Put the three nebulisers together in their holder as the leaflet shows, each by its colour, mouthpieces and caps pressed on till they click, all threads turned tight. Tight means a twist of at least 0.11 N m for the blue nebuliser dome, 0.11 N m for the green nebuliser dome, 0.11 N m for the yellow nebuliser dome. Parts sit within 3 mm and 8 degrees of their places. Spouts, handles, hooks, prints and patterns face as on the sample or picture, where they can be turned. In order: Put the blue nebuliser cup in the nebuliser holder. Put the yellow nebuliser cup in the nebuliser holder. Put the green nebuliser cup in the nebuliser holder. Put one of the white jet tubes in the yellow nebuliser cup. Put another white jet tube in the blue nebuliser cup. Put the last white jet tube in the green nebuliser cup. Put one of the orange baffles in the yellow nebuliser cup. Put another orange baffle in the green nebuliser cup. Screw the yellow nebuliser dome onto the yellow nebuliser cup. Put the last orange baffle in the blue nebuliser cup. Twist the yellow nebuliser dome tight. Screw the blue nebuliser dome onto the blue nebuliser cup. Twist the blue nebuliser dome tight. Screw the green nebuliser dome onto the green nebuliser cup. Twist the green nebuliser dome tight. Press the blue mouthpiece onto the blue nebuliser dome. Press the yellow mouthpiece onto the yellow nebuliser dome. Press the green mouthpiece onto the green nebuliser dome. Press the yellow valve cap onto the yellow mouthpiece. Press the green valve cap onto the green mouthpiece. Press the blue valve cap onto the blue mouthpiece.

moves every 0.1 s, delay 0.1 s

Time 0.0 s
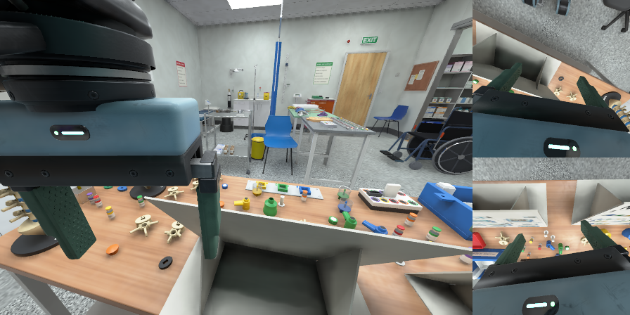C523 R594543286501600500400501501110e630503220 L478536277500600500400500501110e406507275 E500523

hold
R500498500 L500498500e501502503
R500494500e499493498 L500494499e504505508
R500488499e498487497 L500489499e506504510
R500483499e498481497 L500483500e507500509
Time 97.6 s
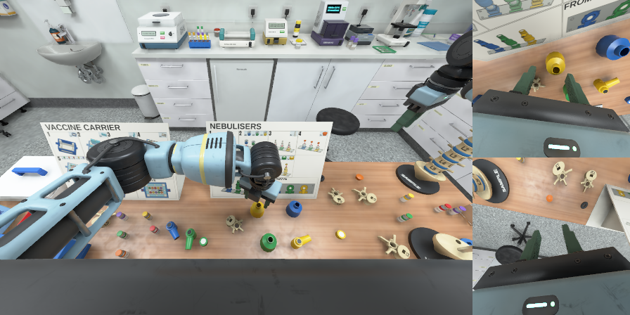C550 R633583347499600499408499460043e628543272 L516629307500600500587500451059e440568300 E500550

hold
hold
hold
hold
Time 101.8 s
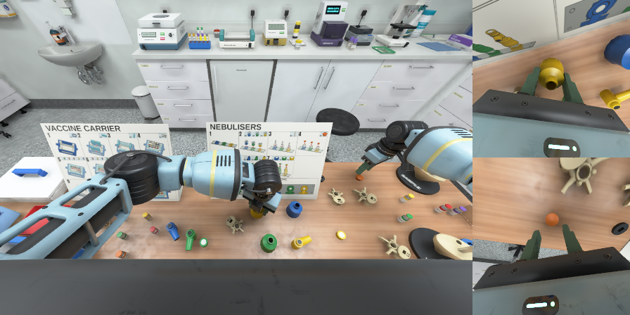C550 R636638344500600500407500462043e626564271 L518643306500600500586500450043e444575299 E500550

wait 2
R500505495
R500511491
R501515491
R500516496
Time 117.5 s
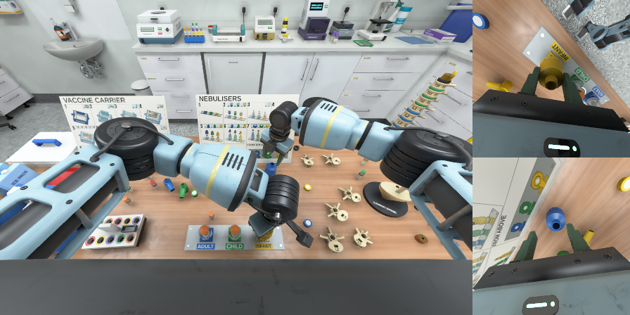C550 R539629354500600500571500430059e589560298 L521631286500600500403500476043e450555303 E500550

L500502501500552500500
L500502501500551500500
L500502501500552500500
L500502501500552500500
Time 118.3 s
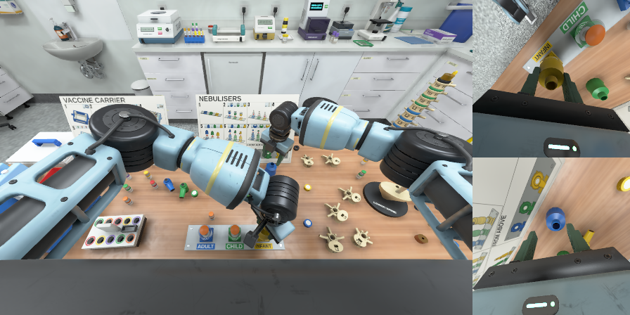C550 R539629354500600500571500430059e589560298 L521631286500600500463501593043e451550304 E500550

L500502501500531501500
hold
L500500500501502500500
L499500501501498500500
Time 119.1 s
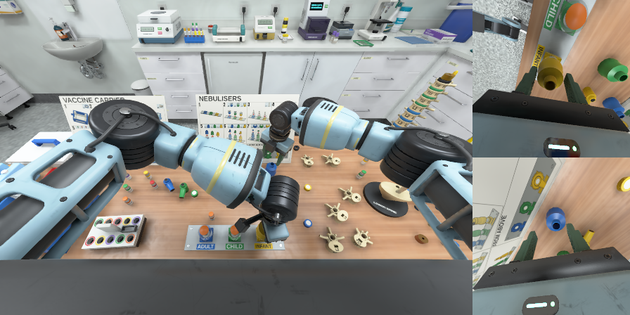C550 R539628354500600500571500430059e589560298 L521631286500600500471500596054e452550303 E500550

L500500500500448500500
L500500500500447500500
L500500500501447500500
L500500499501447500500
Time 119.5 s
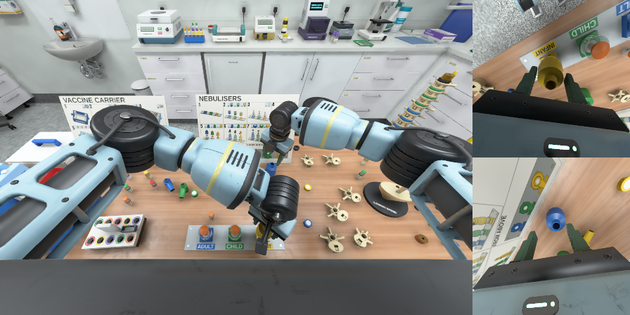C550 R539628354500600500571500430059e589560298 L521631286500600500408500539054e451553303 E500550

L500500499500447500500
L500500500500447499500
L500500500500447499500
L500500500500447500500
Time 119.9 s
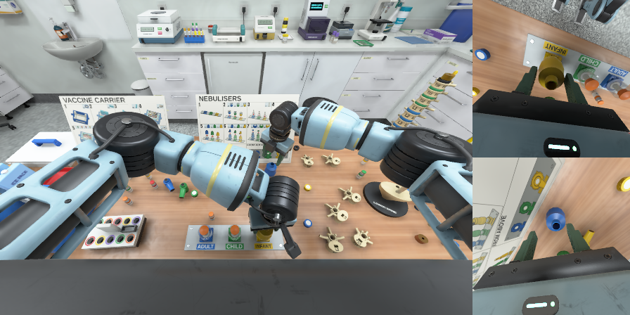C550 R539628354500600500571500430059e589560298 L521631286500600500408500461054e449556303 E500550

L500500500500448500500
L500500500500448500500
L500500500500448500500
L500501500500447500500
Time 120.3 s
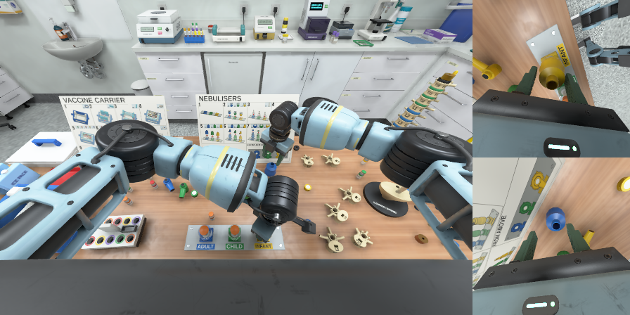C550 R539628354500600500571500430059e589560298 L521631286500600500463500407054e448560302 E500550

L501500500500447500500
L500500500500447500500
L500500500500448500500
L500500500500448500500
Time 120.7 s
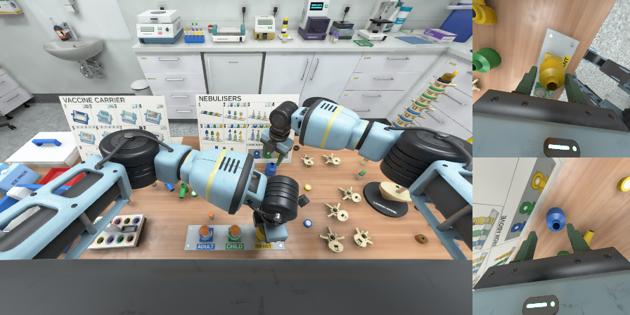C550 R539628354500600500571500430059e589560298 L521631286500600500531500405054e447565301 E500550

L500500500500448500500
L500500500500447500500
L500500499500447500500
L500500499500447501500
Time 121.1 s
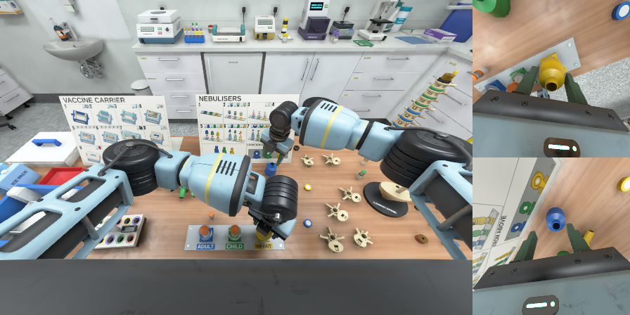C550 R539628354500600500571500430059e589560298 L521631286500600500590500456054e446571300 E500550

L500500500500448501500e500510496
L501500500500447500500
L501500500500447500500
L500500500500451500500
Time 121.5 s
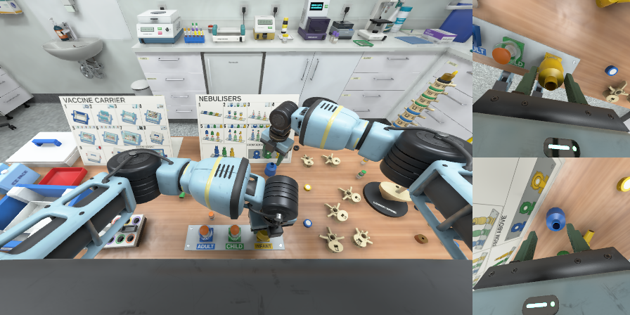C550 R539629354500600500571500430059e589560298 L521631286500600500591500542054e446577298 E500550

L500500500500469500500
hold
hold
L500500501500500500485
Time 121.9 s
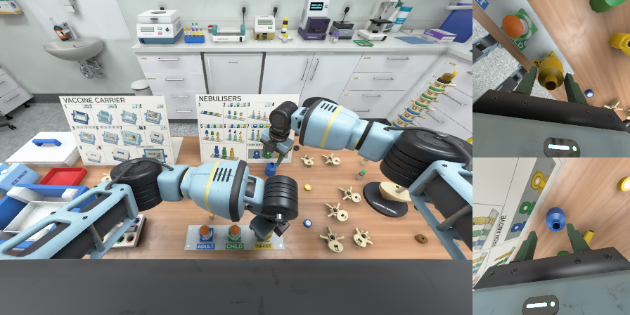C550 R539629354500600500571500430059e589560298 L521631286500600500576500565054e446579297 E500550

hold
L500500500
hold
hold
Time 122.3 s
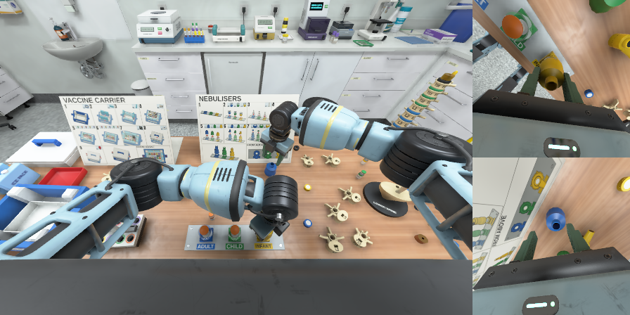C550 R539629354500600500571500430059e589560298 L521631286500600500576500565043e446579297 E500550

L500500500500500500495
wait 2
L500500500500514500500
L500500500500529500500
L500500500500540500500
L500500500501547500500
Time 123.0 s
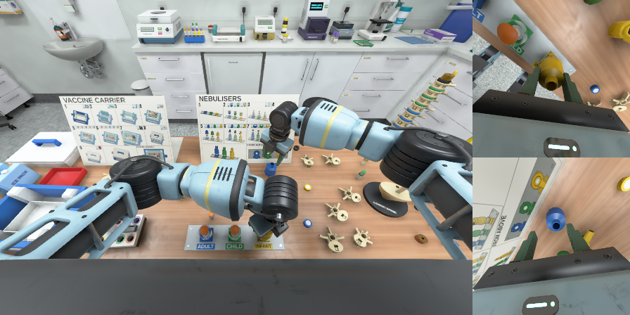C550 R539629354500600500571500430059e589560298 L521632286500600500594500533043e446576298 E500550

L500500500501551500500
L500500500500551500500
L499500501500551500500
L499501501501551500500e502484505
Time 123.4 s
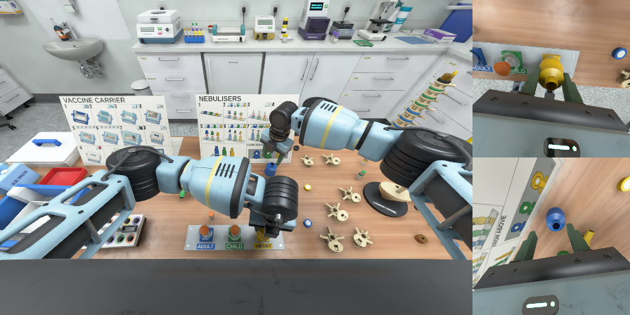C550 R539629354500600500571500430059e589560298 L521632286500600499594500467043e446570300 E500550

L499501501501550500500
L500500501501550500500
L500500501501551501500
L500501501501551500500
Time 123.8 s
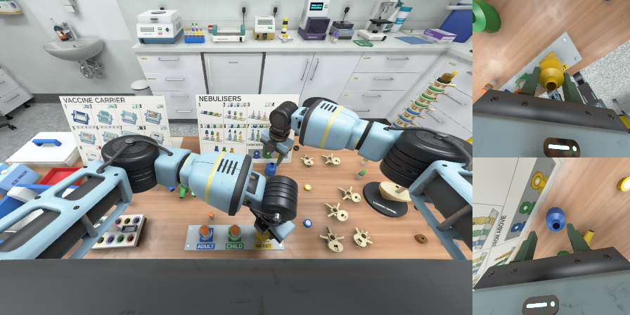C550 R539629354500600500571500430059e589560298 L521632286500600500537500407043e448565302 E500550

L499501501501551500500
L499501501501551500500
L500501501501551500500
L500501502500551500500
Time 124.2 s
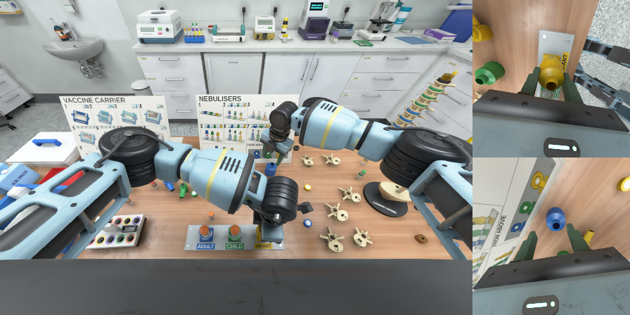C550 R539629354500600500571500430059e589560298 L521632286500600500462500407043e448561303 E500550

L500501502500551500500
L500501501501551500500
L500501501501550500500e504488501
L500501501501550500500
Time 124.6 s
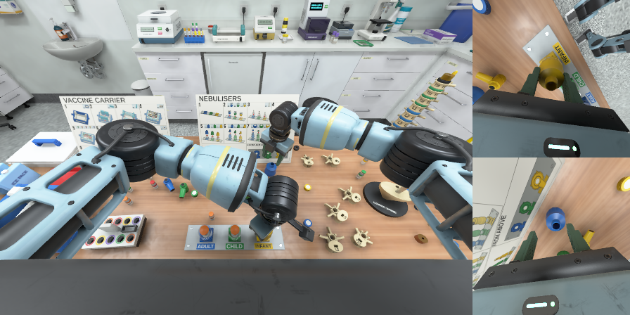C550 R539629354500600500571500430059e589560298 L521632286500600500413499451043e450556303 E500550

L500501501500551499500
L500501501500551499500
L500501501500551500500
L501501501501549500500
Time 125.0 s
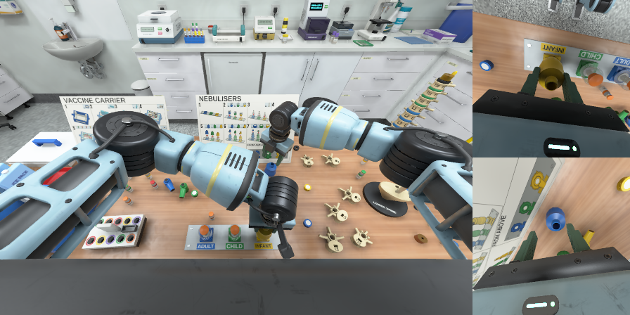C550 R539629354500600500571500430059e589561298 L521632286500600500403500525043e451553303 E500550

L500501501500539500500
L500501501500528500500
L500501501501523500500
L500501501501522500500
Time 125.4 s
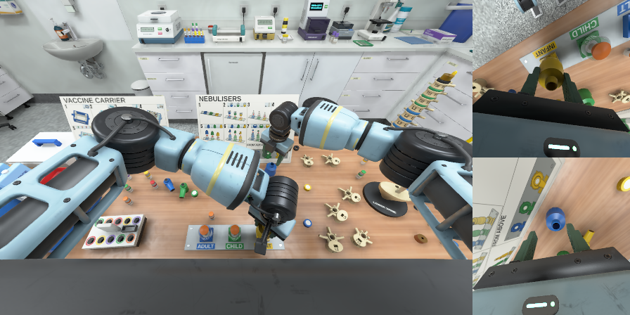C550 R539629354500600500571500430059e589561298 L521632286500600499429500571043e451552303 E500550

L500501501500522500500
L500501501500521500500
L500501500501515500500
L499501500501507501500
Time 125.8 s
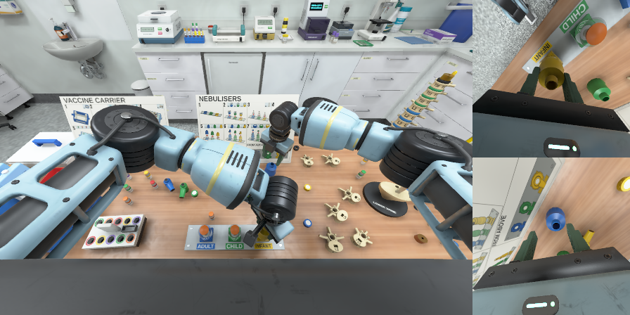C550 R539629354500600500571500430059e589560298 L521632286501600499452501588044e451551303 E500550

hold
hold
R504507497 L499501501500502500512
R507515494
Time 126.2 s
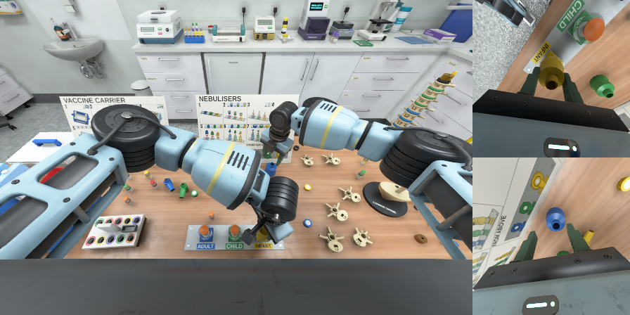C550 R540630354500600500571500430059e590561298 L521632286501600500454500589045e451551303 E500550

R505522495
R502524498
R500521499 L500499499
R500516499
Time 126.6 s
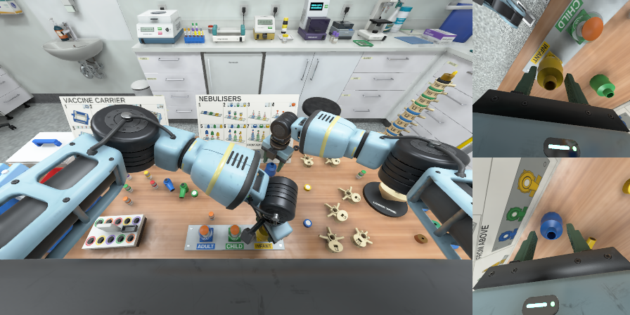C550 R541639352500600500571500430059e590566296 L521633286500600500456500590056e451551303 E500550

R500511500
R499507500
R499503500
hold
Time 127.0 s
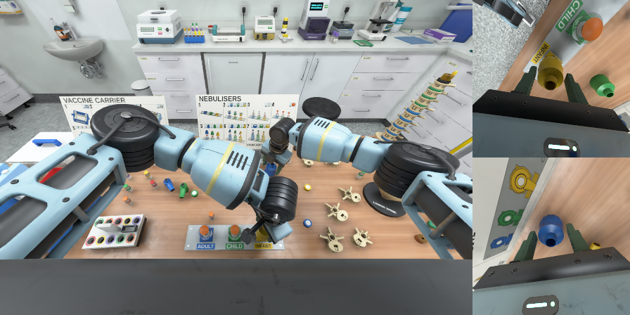C550 R541643352500600500571500430059e589568296 L521632286500600500456500590056e451551303 E500550

R500500500500500500475
hold
hold
hold
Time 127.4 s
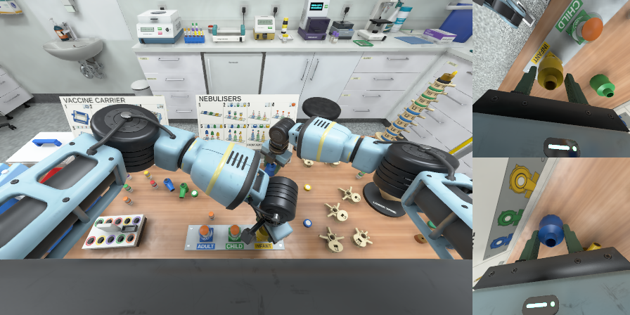C550 R541643352500600500571500430044e589568296 L521632286500600500456500590056e451551303 E500550

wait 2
L500492500
L499481500
L496464502e494475502
L490454505500499501477
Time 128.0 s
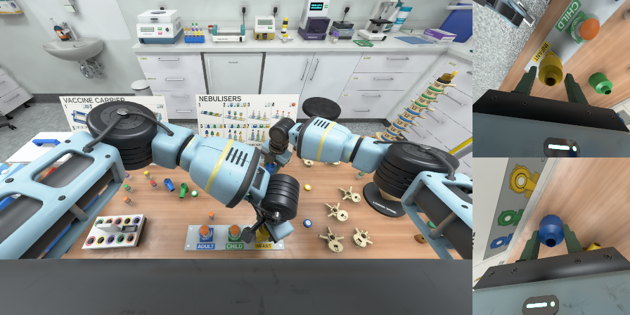C550 R541643352500600500571500430044e589568296 L520624286500600500456500590056e450546304 E500550

L471463515500496501500
R500499500 L453483524500493500500
R500493501 L443498530500488500500
R499482500e505488502 L441506531500483500500
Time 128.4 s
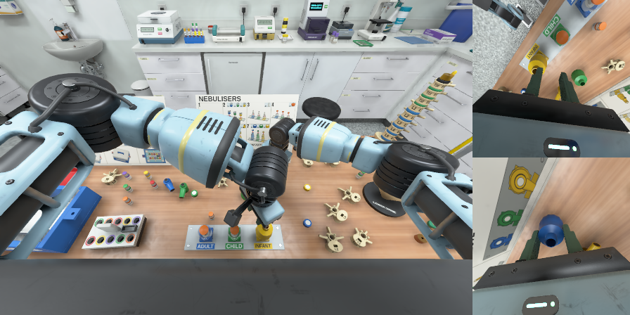C550 R541642352500600500571500430044e589567296 L506614294500600500449500586033e430538305 E500550

R496466496500499500500e508480503 L443510530500481500500
R492456489500498500500e509477502 L443510529500481500500
R479460475500493500500 L442510530500480500500
R466473462499486500500 L443511529500480500500
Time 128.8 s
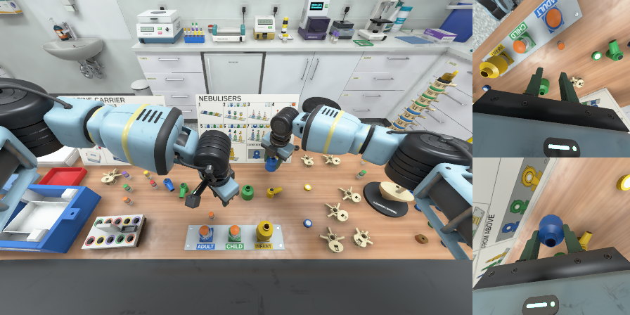C550 R538627349500600501573501432044e593558297 L481618307500600500427500568033e405540299 E500550

R460486455499477500500 L443511530500480501500e460503481
R458491453500471500500 L443509531500480501500e462501479
R458495451500468500500 L443509531500480500500e466503479
R457495452500467500500 L443511530500481500500e470505479
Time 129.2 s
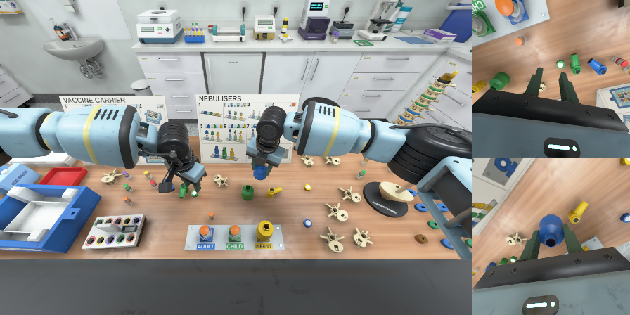C550 R518620327500600501595500468044e588557299 L453623322500600500408500539033e388541290 E500550

R458496452500467500500 L444513529500482500500e477506482
R458494453500467500500 L448514528500483500500
R458496452500466500500 L461516520500487500500
R458495452500466501500 L475515512501492500500
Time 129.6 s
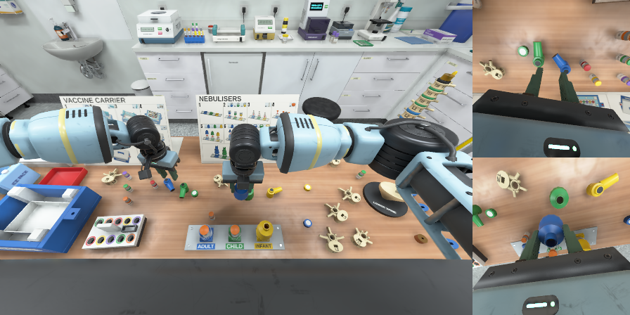C550 R501619309500600501599500512044e574557302 L433628332500600499401501517033e380545284 E500550

R459496453500469501500 L489510506501496501500
R461498455500472500500e455498502 L496507503
R469501464500479500500e463499500
R478503476499486500500e474502498 L500502500
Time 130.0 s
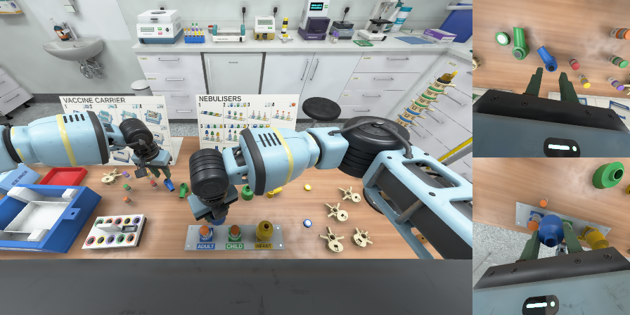C550 R483618290500600501584499554044e556556303 L428632334500600500401500512033e380546283 E500550

R488504487499493501500
R495505494 L501501500
R499504498
hold
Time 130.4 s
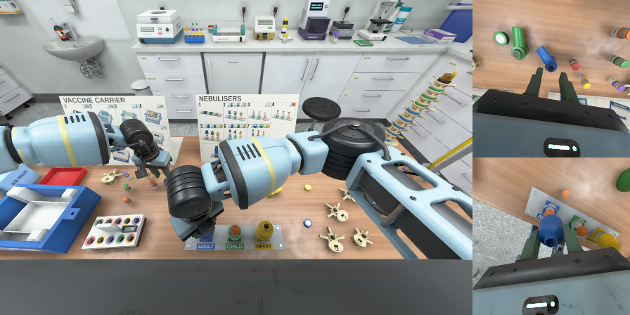C550 R479620285500600500578500562044e553558302 L428633334500600500401500512033e380546284 E500550

R500501500
hold
hold
hold
R496505505
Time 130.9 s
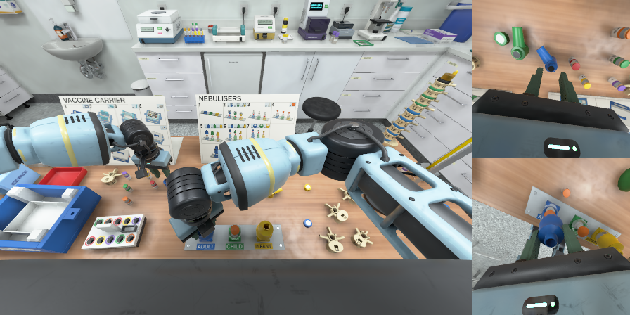C550 R479620285500600500579500562044e553558302 L428633334500600500401500512033e380546284 E500550

R493510509
R494513507
R496514504
R498513502 L500500500
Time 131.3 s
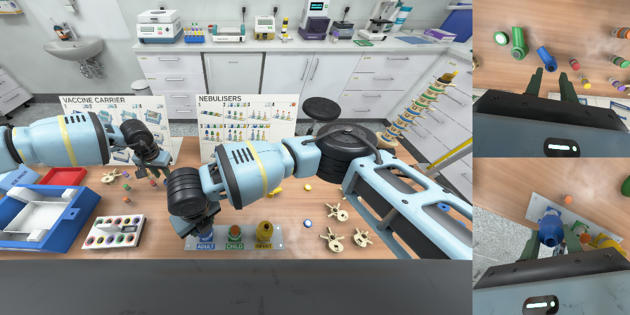C550 R476625288500600500579500562044e551561302 L428633334500600500401500512033e380546284 E500550

R500511501
R500509500
R500507500
R500505500
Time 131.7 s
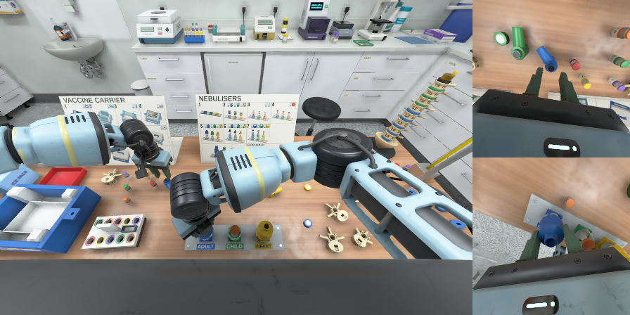C550 R476629288500600500579500562044e551563301 L428633334500600500401500512033e380546284 E500550

R500504500
R500504501
hold
hold
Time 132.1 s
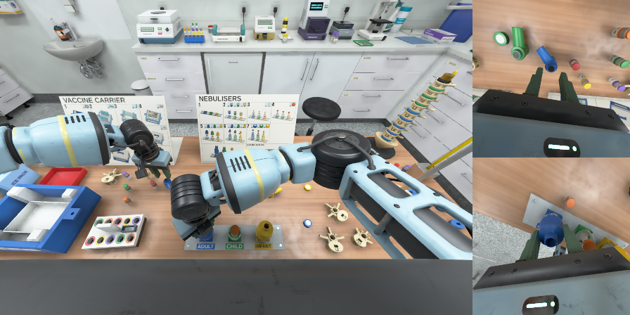C550 R476630288500600499579500562044e550563301 L428633334500600500401500512033e380546284 E500550

R500500500500500500500
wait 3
R500501501500514500504
R499501501500529500500
R499501501500540500500
